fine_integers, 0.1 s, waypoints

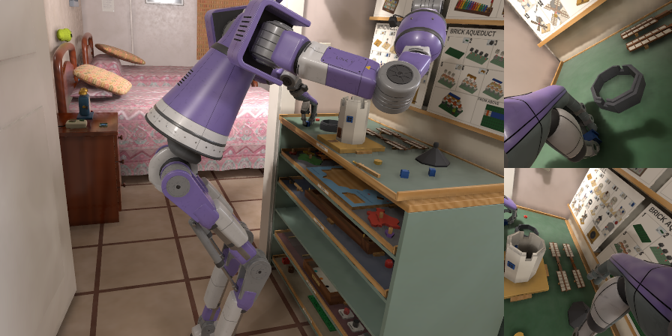R 529 -162 1084, 0 0 -100, 71 70 0, 96, tips 15 -11 123, 23 105 125, 6 105 125, -10 40 66. L 440 333 832, 0 0 -100, -94 -35 0, 13, tips 15 -31 125, 24 -59 126, 6 -58 126, -10 -40 66. Base. Camera -307 -1200 1235, 30 89 -35, 95 -30 5
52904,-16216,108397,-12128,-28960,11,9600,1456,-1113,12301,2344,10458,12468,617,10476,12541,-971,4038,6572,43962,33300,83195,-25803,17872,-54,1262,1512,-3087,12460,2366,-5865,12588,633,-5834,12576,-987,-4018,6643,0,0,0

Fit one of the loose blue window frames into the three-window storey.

52913,-16215,108398,-12171,-28879,-107,9600,1457,-1137,12386,2342,10529,12481,613,10459,12539,-977,4104,6501,43944,33295,83235,-25806,17873,-50,0,1571,-3738,12251,2357,-5813,12425,630,-5770,12412,-985,-3998,6517,-77,41,1
